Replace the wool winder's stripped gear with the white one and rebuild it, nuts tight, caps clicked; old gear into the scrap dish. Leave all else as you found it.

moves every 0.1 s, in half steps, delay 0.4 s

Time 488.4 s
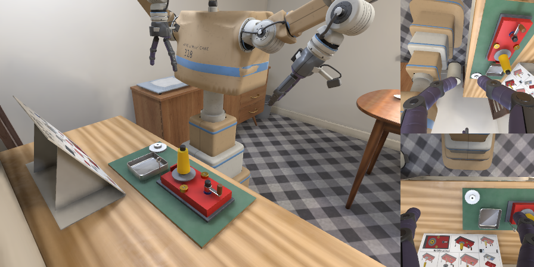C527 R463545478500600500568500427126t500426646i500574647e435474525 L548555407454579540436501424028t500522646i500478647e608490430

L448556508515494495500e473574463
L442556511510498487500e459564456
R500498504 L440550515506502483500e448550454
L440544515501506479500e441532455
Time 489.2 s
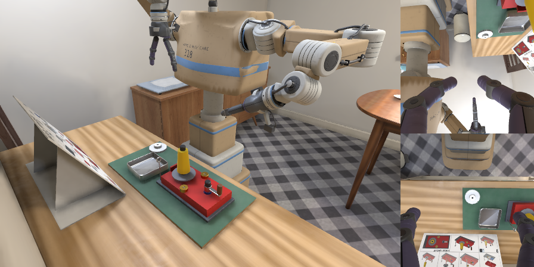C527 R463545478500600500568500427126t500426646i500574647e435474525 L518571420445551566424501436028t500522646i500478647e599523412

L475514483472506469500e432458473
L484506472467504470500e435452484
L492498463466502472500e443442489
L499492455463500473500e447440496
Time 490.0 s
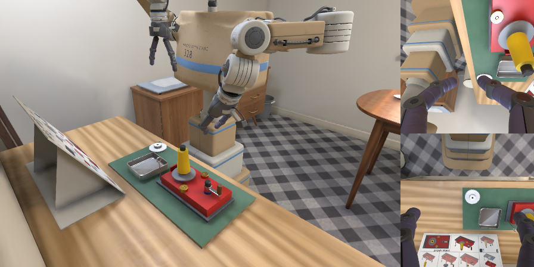C527 R463545478500600500568500427126t500426646i500574647e435474525 L507580410480589542422512439028t500522646i500478647e571508402

L513468456472494485500e477458512
L512472465477494488500e479466511
L510474471479496492500e487472511
L510480480485496493500e490480508
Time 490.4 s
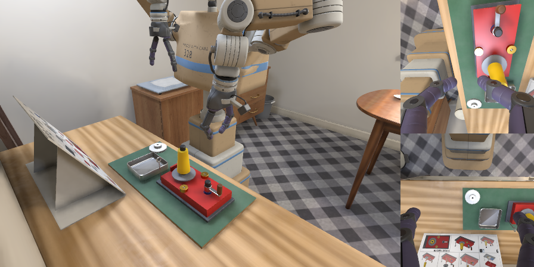C527 R463545478500600500568500427126t500426646i500574647e435474525 L510575397493598517426506433028t500522646i500478647e565496404

L506486490490498497500
L502492497
L502494501498500499500
L500496504
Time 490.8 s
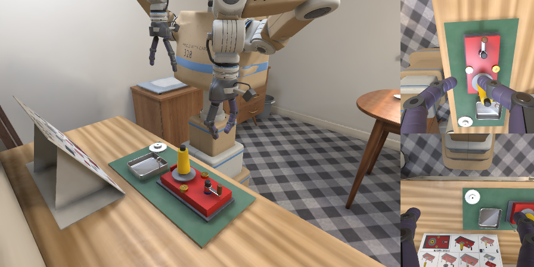C527 R463545478500600500568500427126t500426646i500574647e435474525 L513570390499600502429501430028t500522646i500478647e563490406

hold
hold
hold
L493516500
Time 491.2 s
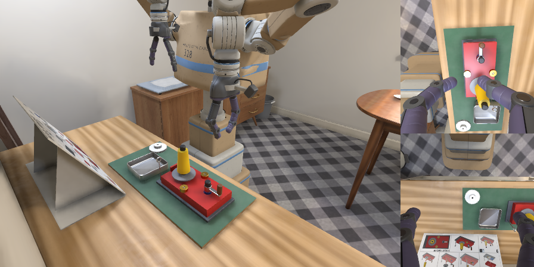C527 R463545478500600500568500427126t500426646i500574647e435474525 L513569389500600500429500429028t500522646i500478647e563489406

L484538495
L475558492
L471570490
L471574490
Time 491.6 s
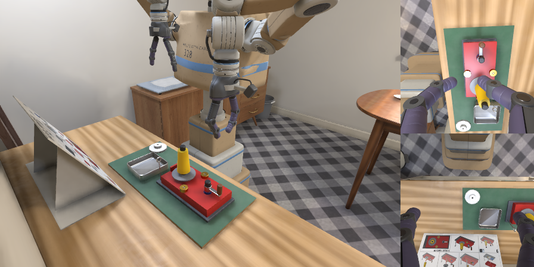C527 R463545478500600500568500427126t500426646i500574647e435474525 L512571389500600500429500429028t500522646i500478647e562490406

L475570492
L482554496
L488538497
L495518501e491524495
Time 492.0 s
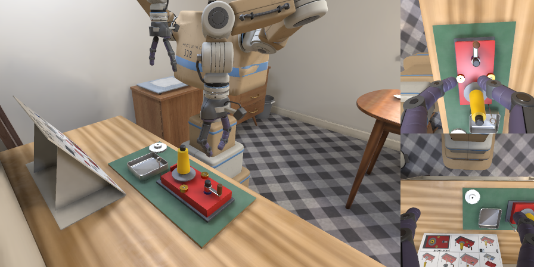C527 R463545478500600500568500427126t500426646i500574647e435474525 L506586386501600501429501429028t500522646i500478647e554498403

L498504503e499512497
L501498503e498504499
hold
hold
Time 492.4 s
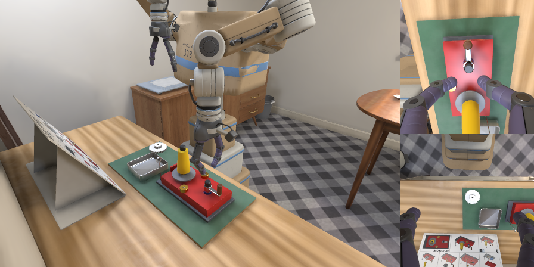C527 R463545478500600500568500427126t500426646i500574647e435473525 L503595384500600500429501429028t500522646i500478647e550504402

L502512501
L502526501
L502538501
L502542501
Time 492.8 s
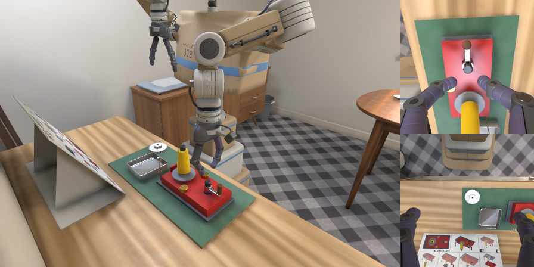C527 R463545478500600500568500427126t500426646i500574647e435473525 L503596384500600500429500429028t500522646i500478647e550504402

L501534503e496532495
L501520503e498528496
L501508503
hold
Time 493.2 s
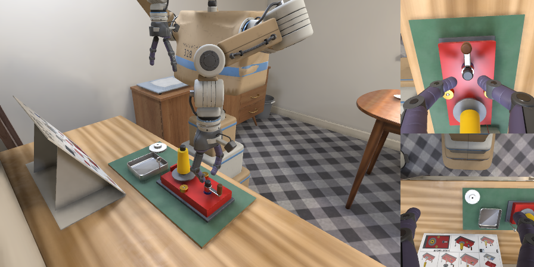C527 R463545478500600500568500427126t500426646i500574647e435473525 L503604384500600500429500429028t500522646i500478647e548508401

hold
hold
Lt500495500i500505500
hold
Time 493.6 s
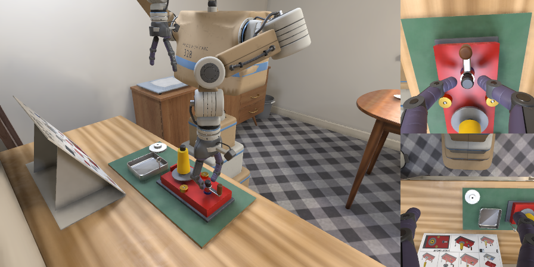C527 R463545478500600500568500427126t500426646i500574647e435473525 L503607384500600500429500429028t500522646i500478647e548512400

Lt500495500i500505500
Lt500495500i500505500
Lt500495500i500505500
Lt500499500i500505500
Lt500489495i500517493
Lt500478488i500532481
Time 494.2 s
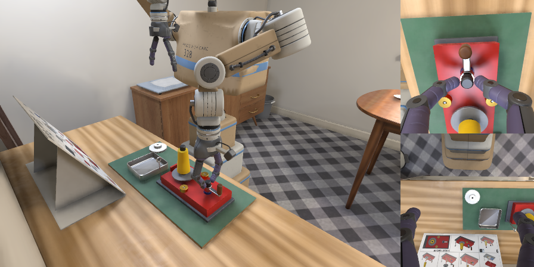C527 R463545478500600500568500427126t500426646i500574647e435473525 L503607384500600500429500429018t500517646i500483647e549512400

Lt500469481i500542470
Lt500470482i500541471
Li500541472
Lt500473485i500539475
Lt500478489i500532482
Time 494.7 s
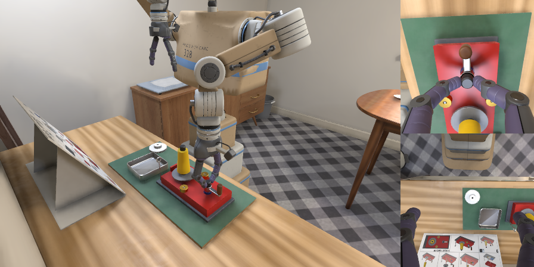C527 R463545478500600500568500427126t500426646i500574647e435474525 L503607384500600500429500429012t500514646i500486646e549512400

Lt500480491i500529485
Lt500477489i500533481
L500484504t500473485i500538475
L500466504t500470482i500541471
L500460504t500472485i500539475
L502468504t500478489i500532482
L502482501t500484493i500524488
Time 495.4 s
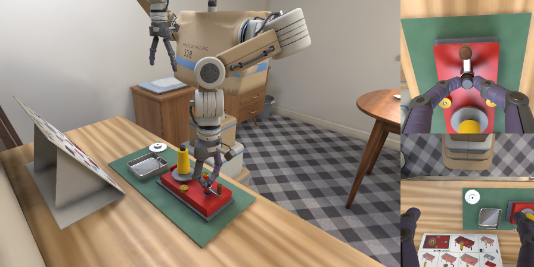C527 R463545478500600500568500427126t500426646i500574647e435473525 L503606384500600500429500429011t500514646i500486646e549511400

L502492501t500486494i500521490
hold
hold
L500492504t500488495i500519492
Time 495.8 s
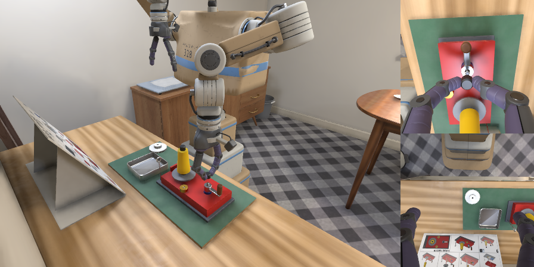C527 R463545478500600500568500427126t500426646i500574647e435473525 L503600384500600500429500429011t500514645i500486646e550508401

L505486503500498500500t500490497i500515494
L526476499500492500500t500492497i500512495
L551476496500484500500t500493497i500510496
L574502494500476500500t500494498i500508497
L585536491500474500500t500495498i500507497
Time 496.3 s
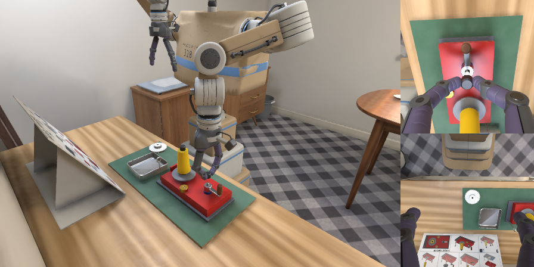C527 R463545478500600500568500427126t500426646i500574647e435473525 L503599384500600500429500429012t500514646i500486646e550508401

L575564492500476500500i500507498
L560584494500480500500t500496499i500506498
L534586497498488499500i500507498
L516578500t500495498i500508497
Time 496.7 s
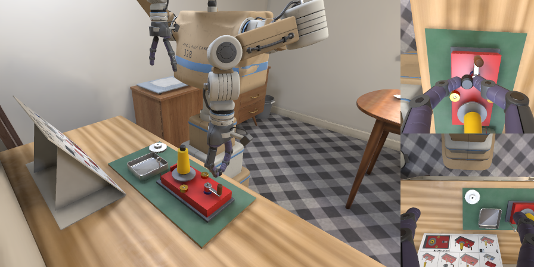C527 R463545478500600500568500427126t500426646i500574647e435473525 L516599382500600500440500420013t500515646i500485647e564510400

L508552502t500494498i500509497
L502526504
L501508503i500508497
Lt500496499i500506498
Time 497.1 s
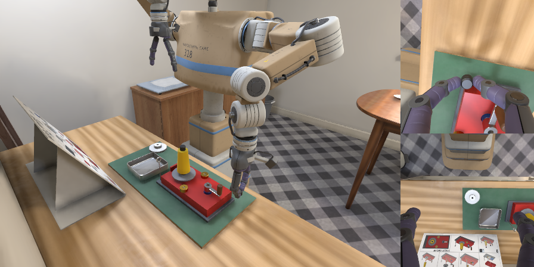C527 R463545478500600500568500427126t500426646i500574647e435474525 L527617380500600500450500413014t500515646i500485647e567519400

hold
hold
hold
Lt500497499i500504499
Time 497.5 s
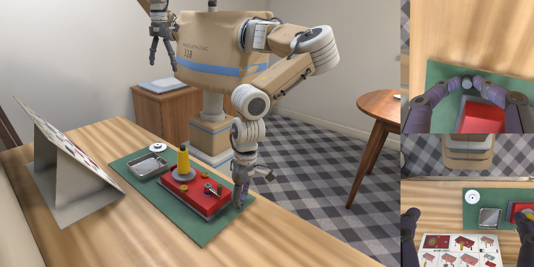C527 R463545478500600500568500427126t500426646i500574647e435473525 L527623380500600500450500413014t500515646i500485647e567521400

Lt500499500i500501500
Lt500501500i500499500
Lt500503500i500497500
Lt500505500i500495500
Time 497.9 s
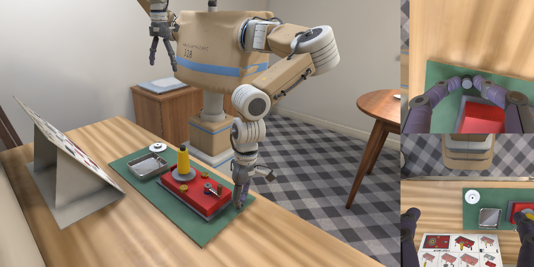C527 R463545478500600500568500427126t500426646i500574647e435474525 L527623380500600500450500413014t500515647i500485647e567521400

Lt500507499i500494499
Li500496499
Lt500502500i500498500
L501494503
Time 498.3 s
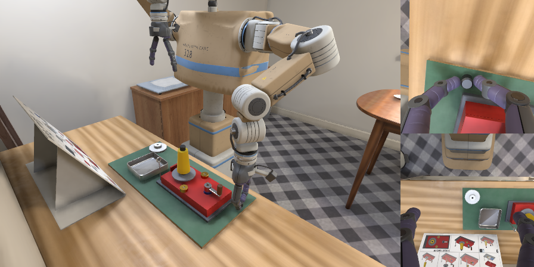C527 R463545478500600500568500427126t500426646i500574647e435474525 L527623380500600500450500413020t500518647i500482647e567521400

L501484503
L497468505500498500500
L487438511500492500500
L471412517500484500500
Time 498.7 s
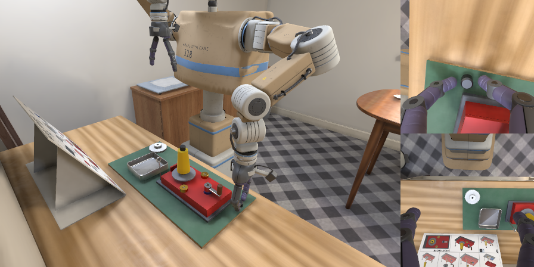C527 R463545478500600500568500427126t500426646i500574647e435474525 L527623380500600500450500413029t500523646i500478647e567521400

L454406526500476500500
L439412535501468498500
L429422539501464498500e439454500
L423426542503460499500e431444505
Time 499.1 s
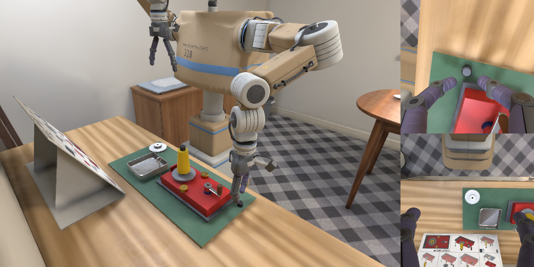C527 R463545478500600500568500427126t500426646i500574647e435474525 L524611382499600499455499411028t500523646i500478647e569516400

L422432544503458499500e428448510
L418434546500456500500e424446517
L417438548500456500500e424452522
L418442546502456501500e422454528
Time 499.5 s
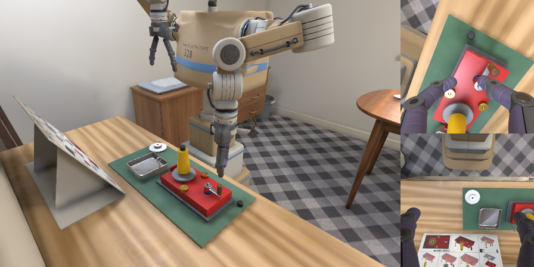C527 R463545478500600500568500427126t500426646i500574647e435473525 L510594389500600500480500402028t500523646i500478647e559506401

L432456538502462501500e432466527
L449466530500472500500e449478523
L472480518500486500500e470488515
L490492508
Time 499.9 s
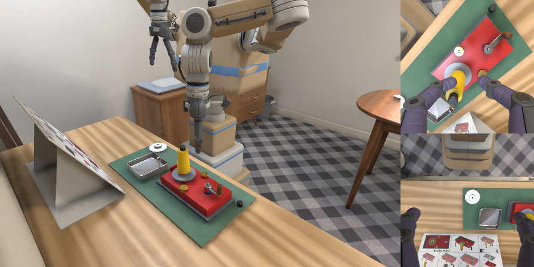C527 R463545478500600500568500427126t500426646i500574647e435473525 L492581399500600500513500401028t500523646i500478647e543495406

L500498504502500501500
L501498503
hold
L501500503
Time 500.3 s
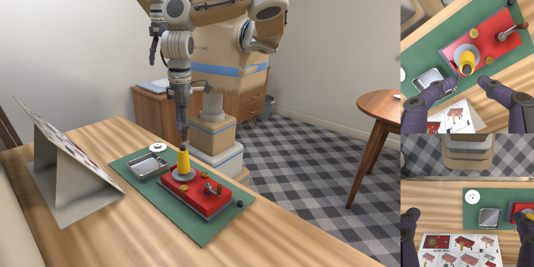C527 R463545478500600500568500427126t500426646i500574647e436474525 L485577403500600500526500403028t500523646i500478647e536491409

L501512503
L501524503
L501536503
L500542504
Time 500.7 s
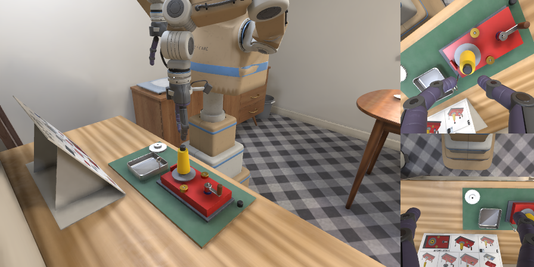C527 R463545478500600500568500427126t500426646i500574647e436474525 L485578402500600500526500403028t500523646i500478647e536492409

L501536505
L502524504
L501508503
L501500503
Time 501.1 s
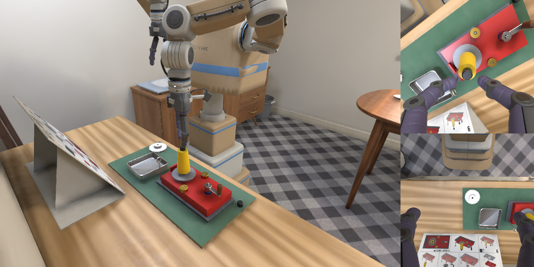C527 R463545478500600500568500427126t500426646i500574647e436474525 L485585402500600501526501403028t500523646i500478647e535496407

hold
hold
Lt500494500i500506500
hold
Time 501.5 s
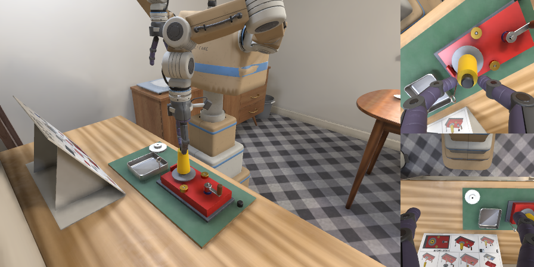C527 R463545478500600500568500427126t500426646i500574647e436473525 L485589403500600500526500403028t500523646i500478647e535498406

Lt500494500i500506500
Lt500494500i500506500
Lt500499500i500506500
Lt500497499i500502499
Lt500486494i500519491
Lt500474487i500534480
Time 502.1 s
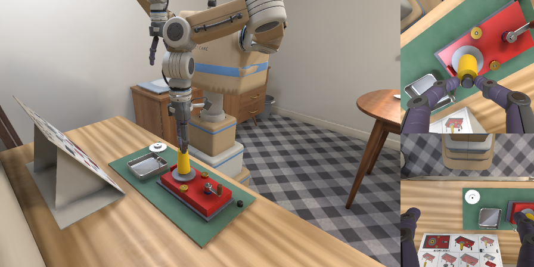C527 R463545478500600500568500427126t500426646i500574647e436474525 L485589402500600500526500403017t500517647i500483647e535498406

Lt500468481i500544470
hold
hold
L501476503
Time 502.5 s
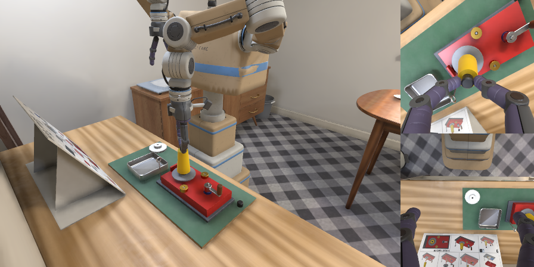C527 R463545478500600500568500427126t500426646i500574647e436474525 L485589403500600500526500403014t500515646i500484647e535498406

L501458503
L500458504i500541472
L500474504498500499500
hold
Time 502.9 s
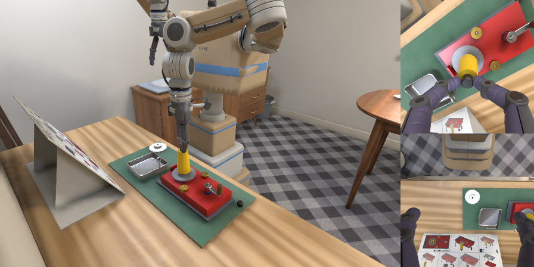C527 R463546478500600500568500427126t500426646i500574647e436474525 L485588402500600501526501403010t500513645i500486646e535498407

L501496503
hold
hold
L500492504t500473485i500539475
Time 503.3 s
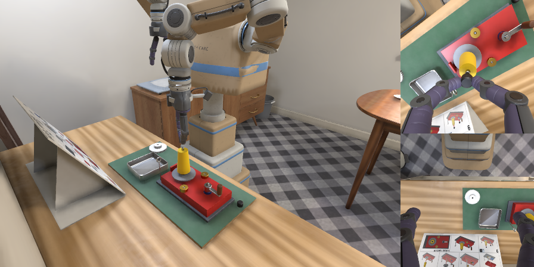C527 R463545478500600500568500427126t500426646i500574647e436474525 L485582402500600500526500403010t500513645i500486646e536495408

L501490505500498500500t500479489i500532482
L513500517500488500500t500483492i500525487
L526516530500476500500t500486494i500521490
L534540537500468500500t500488495i500518492e520522486
L536558541500464500500t500490496i500516493
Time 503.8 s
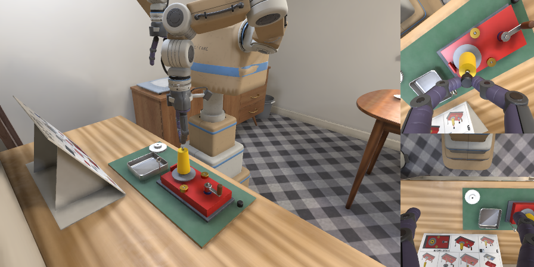C527 R463545478500600500568500427126t500426646i500574647e436474525 L485581403500600500526500403011t500513645i500486646e536494408

L535572542500464500500t500491496i500514494
L534582540500466500500t500492497i500513495
L532590536500468500500i500512495
L527592533500472500500t500492497i500511496
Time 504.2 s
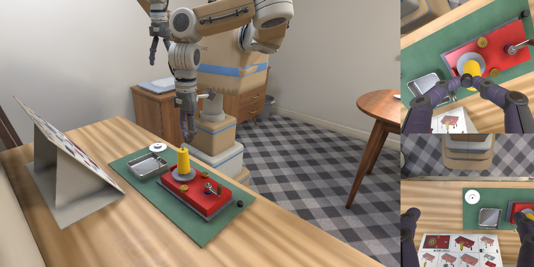C527 R463545478500600500569500427126t500426646i500574647e436474525 L490588408500600500544500410012t500514646i500485647e541499405

L520590524500480500500e490556494
L512578514500490500500t500493497i500510496
L506554509499496502500
L502526504
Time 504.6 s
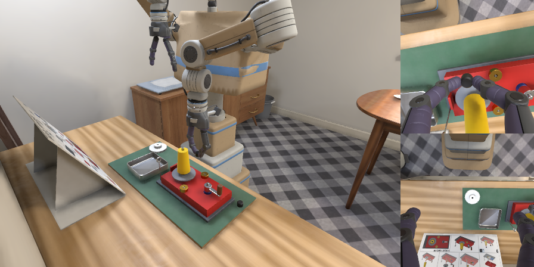C527 R463545478500600500568500427126t500426646i500574647e436474525 L498607416501600500565499424013t500514646i500485647e541512402

L501508503
hold
hold
Li500509497
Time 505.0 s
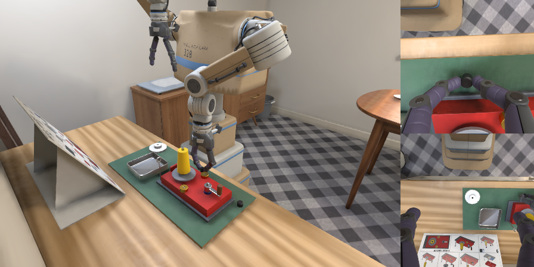C527 R463546478500600500568500427126t500426646i500574647e435473525 L500623419500600500571499429013t500514646i500485647e539520402

hold
Lt500496499i500505499
Lt500501500i500501500
Lt500502500i500498500
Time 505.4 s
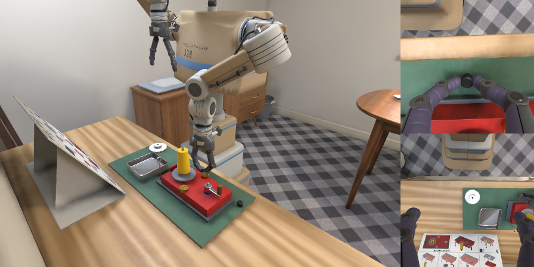C527 R463545478500600500568500427126t500426646i500574647e435473525 L500623419500600500571500429013t500514646i500485647e539520402

Lt500504500i500496500
Lt500510500i500490500
Lt500515500i500485500
Li500488500
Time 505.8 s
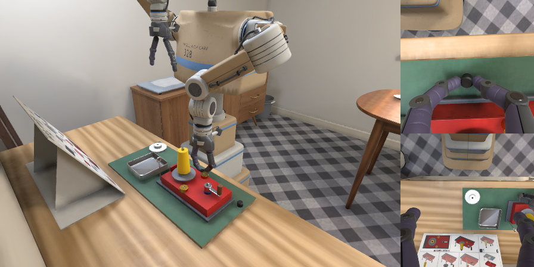C527 R463545478500600500568500427126t500426646i500574647e435473525 L500623419500600500571500429015t500516646i500484647e539520402

Lt500506500
hold
hold
L501490503
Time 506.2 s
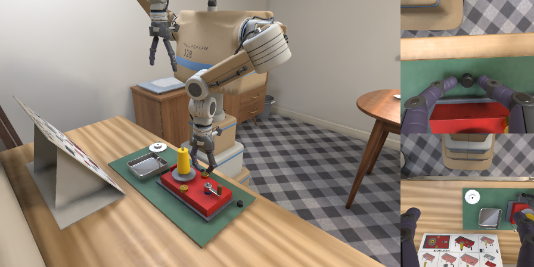C527 R463545478500600500568500427126t500426646i500574647e435473525 L500623419500600500571500429038t500528646i500473647e539520402

L501478503
L499458502
L497432498500504500500
L491416492500510500500
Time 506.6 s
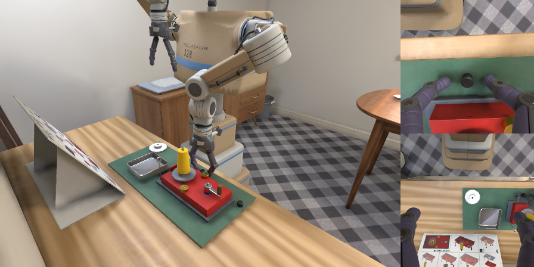C527 R463545478500600500568500427126t500426646i500574647e435473525 L500623419500600500571500429046t500531646i500469647e539520402

L483412485501516498500
L477414477501524498500e498442511
L468418469501532498500
L462424463500538500500
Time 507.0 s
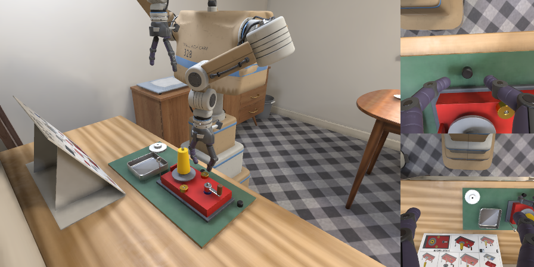C527 R463545478500600500568500427126t500426646i500574647e435473525 L499612418499600500569500428046t500531646i500469647e542512401

L456434457500542500500
L458446458500540500500
L468464469500532500500
L477478479498524499500
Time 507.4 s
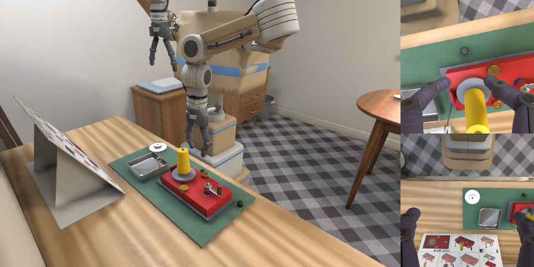C527 R463545478500600500568500427126t500426646i500574647e435473525 L494595412500600500553500415046t500531646i500469647e541501404

L491488492
hold
hold
L501498503
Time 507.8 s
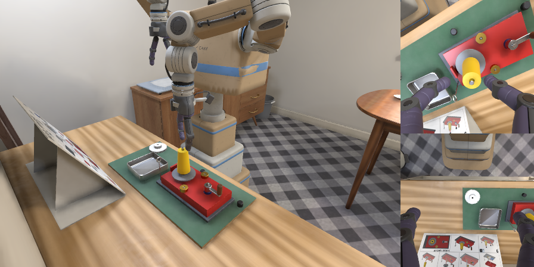C527 R463545478500600500568500427126t500426646i500574647e436473525 L485585403500600501528501404046t500531646i500469647e536496407

hold
hold
L501498503
hold
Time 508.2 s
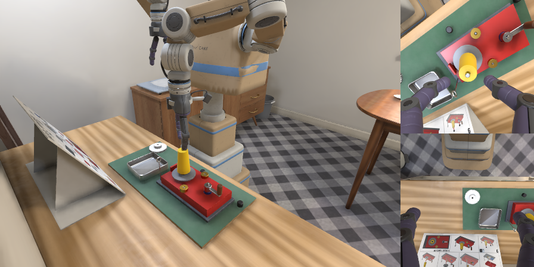C527 R463545478500600500568500427126t500426646i500574647e436473525 L485584402500600500526500403046t500531646i500469647e535496407

L501498503
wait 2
L501512503
L501526503
L501538503
L500542504499500502500
L501534505
L502520504
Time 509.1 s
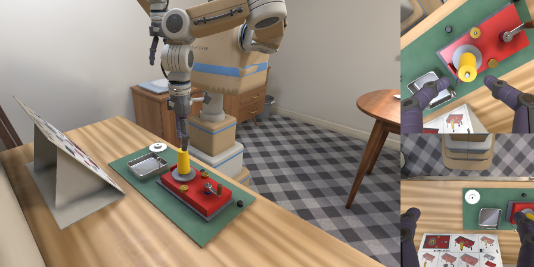C527 R463545478500600500568500427126t500426646i500574647e436473525 L485587402500600500526500403046t500531646i500469647e535498407

L501508503
hold
L501498503
hold
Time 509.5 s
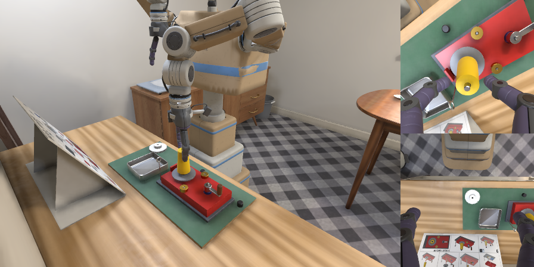C527 R463545478500600500568500427126t500426646i500574647e436473525 L485595402500600500526500403046t500531646i500469647e534503406

Lt500495500i500506500
hold
Lt500495500i500506500
Lt500495500i500506500
Lt500495500i500506500
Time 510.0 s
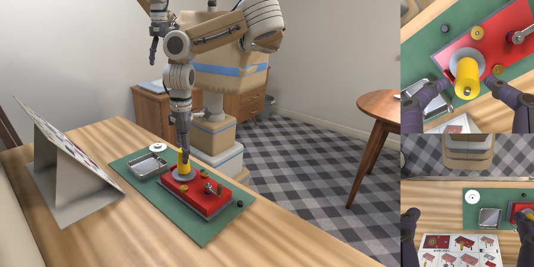C527 R463545478500600500568500427126t500426646i500574647e436473525 L485596402500600500526500403044t500530646i500469647e534503405

Lt500495500i500506500
Lt500497499i500506498
Lt500493497i500512495
Lt500488496i500519493
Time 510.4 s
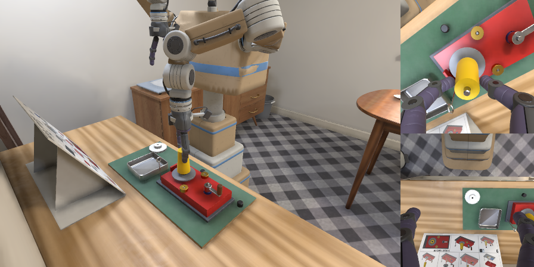C527 R463545478500600500568500427126t500426646i500574647e436473525 L485596402500600500526500403031t500524647i500476648e534503405

Lt500487495
Li500519494
hold
Lt500488496i500519493
hold
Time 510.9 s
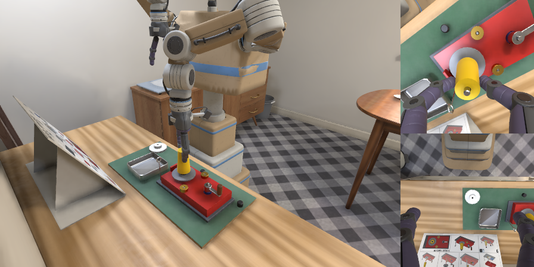C527 R463545478500600500568500427126t500426646i500574647e436473525 L485596402500600500526500403029t500523646i500478647e534503405

Lt500490497i500516494
Lt500494499i500511497
Lt500495499i500509498
hold
L501494503
Li500509497
